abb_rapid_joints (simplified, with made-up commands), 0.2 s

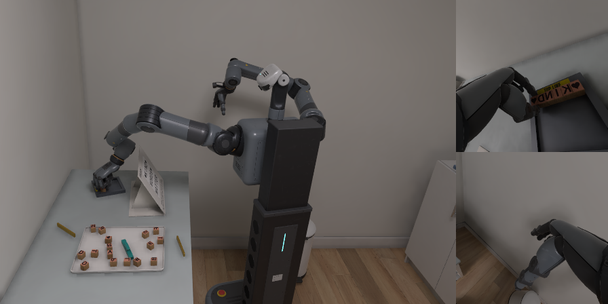R joints 103 38 -62 93 -107 95 -106, 498 86 331, 0 0 -100, 100 0 0, 96, tips 17 -13 122, 29 106 123, 6 107 125, -18 107 121. L joints -13 114 -27 88 -103 64 -63, 320 676 32, 0 3 -100, 39 -92 -3, 8, tips 16 -29 123, 25 -61 124, 6 -45 64, -14 -43 56. Torso joints 626. Base. Camera -1256 693 959, 85 -32 -42, -32 -94 8
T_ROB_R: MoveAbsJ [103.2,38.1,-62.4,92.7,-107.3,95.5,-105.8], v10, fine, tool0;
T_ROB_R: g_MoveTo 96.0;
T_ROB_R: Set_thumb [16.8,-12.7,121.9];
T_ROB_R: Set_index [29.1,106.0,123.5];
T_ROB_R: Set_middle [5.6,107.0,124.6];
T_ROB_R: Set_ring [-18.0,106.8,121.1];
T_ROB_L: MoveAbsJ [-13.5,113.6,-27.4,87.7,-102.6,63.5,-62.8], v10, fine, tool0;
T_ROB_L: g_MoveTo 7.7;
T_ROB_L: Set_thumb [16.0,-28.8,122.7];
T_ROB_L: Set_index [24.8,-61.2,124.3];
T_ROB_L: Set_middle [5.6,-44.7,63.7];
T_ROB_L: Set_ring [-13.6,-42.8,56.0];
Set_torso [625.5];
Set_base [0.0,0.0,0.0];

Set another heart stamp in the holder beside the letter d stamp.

T_ROB_L: MoveAbsJ [-13.5,113.7,-27.4,87.7,-102.5,63.4,-62.8], v10, fine, tool0;
T_ROB_L: g_MoveTo 0.0;
T_ROB_L: Set_thumb [17.5,-33.3,122.2];
T_ROB_L: Set_index [24.3,-56.7,123.3];
T_ROB_L: Set_middle [5.6,-44.3,64.0];
T_ROB_L: Set_ring [-13.5,-42.8,56.0];
